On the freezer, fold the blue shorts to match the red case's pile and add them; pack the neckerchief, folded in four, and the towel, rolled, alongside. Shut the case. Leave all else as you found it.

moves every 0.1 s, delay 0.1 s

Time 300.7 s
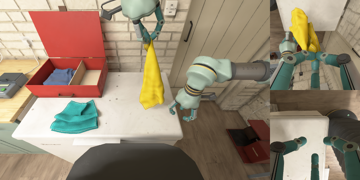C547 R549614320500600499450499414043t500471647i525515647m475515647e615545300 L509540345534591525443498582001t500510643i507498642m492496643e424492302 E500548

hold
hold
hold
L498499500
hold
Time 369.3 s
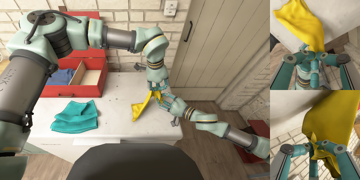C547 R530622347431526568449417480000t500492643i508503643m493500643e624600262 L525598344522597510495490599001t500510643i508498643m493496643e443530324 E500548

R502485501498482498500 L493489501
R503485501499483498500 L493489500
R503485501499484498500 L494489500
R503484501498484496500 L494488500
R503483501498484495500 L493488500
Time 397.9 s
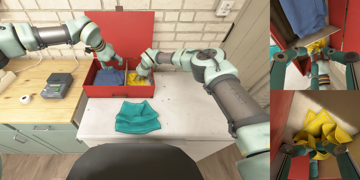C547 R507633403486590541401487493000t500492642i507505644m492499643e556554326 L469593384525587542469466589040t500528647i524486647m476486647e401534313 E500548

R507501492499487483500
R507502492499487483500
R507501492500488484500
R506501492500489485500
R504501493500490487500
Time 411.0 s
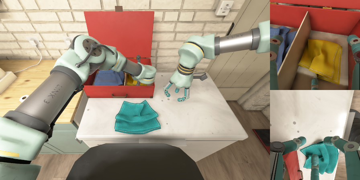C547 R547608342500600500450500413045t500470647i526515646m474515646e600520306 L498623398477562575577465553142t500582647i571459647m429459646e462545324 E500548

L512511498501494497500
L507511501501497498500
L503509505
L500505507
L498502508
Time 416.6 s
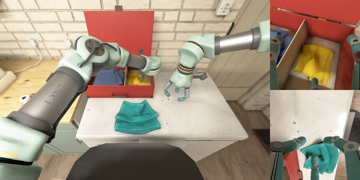C547 R546608342500600500450500413045t500470647i526515646m474515646e600520306 L502614402478563574573460556142t500582647i571459647m430459646e462544324 E500548

L488474495497507498500
L491479496498506498500
L494486496
hold
hold
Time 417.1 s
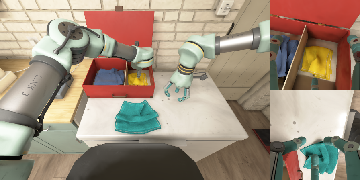C547 R547608342500600500450500413045t500470647i526515646m474515646e600520306 L498605401486567573577460550142t500582647i571459647m430459646e452535324 E500548

hold
hold
R497499499 L498496496499498498500t500498501i497502501m503502502
R495499500500501500500 L496494492498496496500t500493502i491506503m510506503
R493499501500503500500 L495490487496492493500t500495500i496502500m504502500
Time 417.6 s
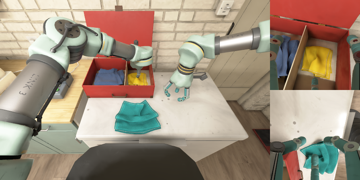C547 R546608342500600500450500413045t500470647i526515646m474515646e600520306 L498604400487567573576460551142t500581647i569460647m431460647e451534324 E500548

R491499501500504500500 L494488482494489491500i498501499m502501499
R490500502500504501500 L493486479493487489500t500499498i501500498m500500498
R489501502500504501500 L493485477493486488500t500494499i496503499m502501499
R489501502500504501500 L493486477493485487500t500495500i497502500m503502500
R489501502500505501500t500501500 L492487477492484487500t500493500i494503500m507504500
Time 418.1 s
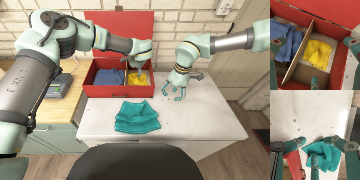C547 R543609343499600500446499416045t500470647i526515646m474515646e598520308 L496600393486575565561455566130t500573647i563464647m437463647e447530323 E500548

R489502503500505501500m501500500 L492488478492484487500t500492500i497502500m504502500
R489502503500505501500 L492489478492484487500t500491500i494503500m506504500
R489502503500505501500 L493490478492485487500t500493500i492505500
R489502502500505501500t500501500 L492491479492484487500t500494500i491505500m507504500
R489502502500504501500t500501500 L492493479492485487500t500495500i491505500m509505500
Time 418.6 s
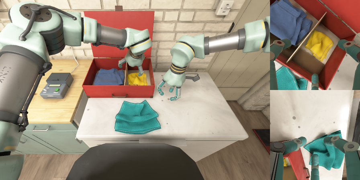C547 R539610344498600500440498420044t500471647i526515646m474515646e595522310 L493596384487584553535454581110t500562647i555468647m444468647e441526323 E500548

R489503502500504501500t500500499 L492494480492484487500t500494500i495503500m510506500
R489503502500504501500t500499500 L493496480492484488500t500494500i497502500m504502500
R489503502500505501500t500501500 L493497481493483489500t500494500i497502500m504502500
R489503502500505501500t500504499i495497499m504497499 L493499481493482490500t500494500i497502500m504502500
R489503502500505501500t500499500i500500501m499500500 L492500480494481492500t500493500i497502500
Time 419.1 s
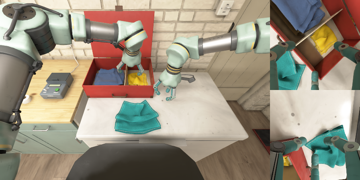C547 R535612346496600499435497424043t500471646i526515646m474515646e593524312 L491594376492591541508459591092t500553647i547473647m453473647e434526322 E500548

R490504502500505501500t500499500i500500501m500500501 L492502480493481493500i496502500m504503500
R490504502500505500500m499501501 L492503480494481493500t500496500i496502500m504503500
R490504502500505500500 L492504480493481493500t500497500i496502500m504503500
R490504502500504501500i499499499m501500499 L492504480494481493500t500495500i496502500m504502500
R490504502500504501500m501500500 L492505480493481493500i496502500m505502500
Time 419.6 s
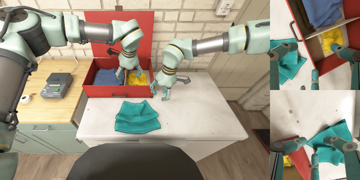C547 R531614347495600499430496429042t500471646i525515647m475515647e589526314 L488596368492595530478469592078t500546647i542476647m459477647e429528322 E500548

R490504502500505501500 L492506481494480493500t500495500i496502500m505502500
R490504502500505501500 L493507482493480493500t500496500i496503500m504503500
R490504503500505501500m501499500 L493508482493481493500t500495500i495503500m504503500
R491504503500504501500t500503499i495498499m505497498 L493508483493481493500i495503500m504503500
R491505502500504501500t500499500i500501500m501499500 L494509484494481493500t500495500i495503500m505503500
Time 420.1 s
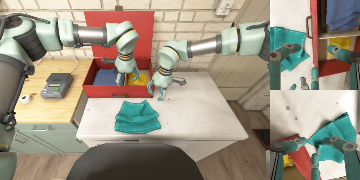C547 R527616349494600499425495434040t500471646i524514646m476514647e587528316 L485599360495598519451481585065t500538647i537479647m465480647e424531322 E500548

R491505502501504501500t500501500m499500500 L494510486494480493500i495503500m505502500
R491505502501504500500i502501501 L495511487494480493500t500495500i495503500m505503500
R491505502501504500500 L496511489493481493500i495503500
R491506502500504500500 L496511490494481493500t500494499i493504498m507504498
R491507501500504501500 L497512492494483494500t500498500i496502500m503501500
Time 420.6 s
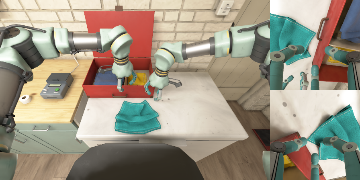C547 R523619350493600500422495438039t500472646i524514647m476514646e584530318 L484604355501600510428494569050t500532647i529483647m472484647e419538322 E500548

R491507502500504501500 L498513494495485495500t500495499i494504498m506503498
R491507502500504501500 L499516495496488496500t500492498i490506497m510506497
R491508502500504500500 L500518496498491497500t500498500i498501500m502501500
R491509501500504500500 L500522496498492498500t500502501i502498501m497498501
R492509501501504500500 L500525496498493499500m495497502
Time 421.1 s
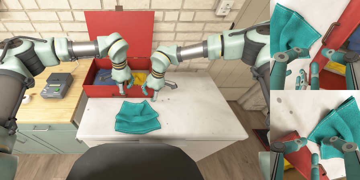C547 R519622351492600500418494443039t500472646i524514647m476514646e581533320 L483611353506600505416503554033t500525646i521488645m480488645e416545321 E500548

R492508502501504501500 L500528496498494499500i503498501
R492508502501504501500 L500530497499494499500i501500501
R492508502500504501500 L500530498499494499500
R493508501500504500500 L500529498499494500500
R494506501500503500500 L500524498499495500500
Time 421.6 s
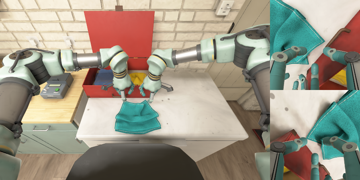C547 R516626352492600501415494448039t500472646i524514647m476514646e578536321 L483623352507600503411505546041t500529647i525486647m476486646e416554321 E500548

R495505500 L500519498
L500511498
L500505499500499499500
R500499499
hold
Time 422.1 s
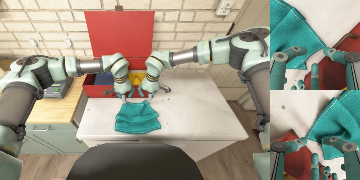C547 R515628353492600502414494449039t500472646i524514647m476514646e576538322 L483630352507600502410506542041t500529647i525486647m476486646e416559321 E500548

L500498499500500500500
R500499499500501500500
hold
L500499498
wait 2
L500499499
